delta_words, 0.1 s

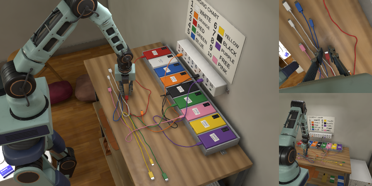R -75 1064 1064, 0 99 16, 100 0 4, 24. Base. Camera 1087, -1 71 70, 100 1 0

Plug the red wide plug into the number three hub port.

R right 1 down 1 near 24 tipaway 0 open 1 B500500500
